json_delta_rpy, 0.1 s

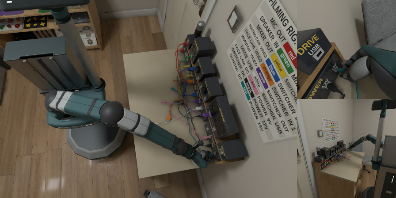R 420 724 34, -24 79 -56, 96 11 -25, 0, tips 16 35 124, 16 56 126, 7 45 62. Base. Camera 427 352 996, -37 10 -92, 17 98 4

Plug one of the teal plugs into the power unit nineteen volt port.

{"arm": {"position": {"x": 0.0, "y": 2.3, "z": 0.1}}}
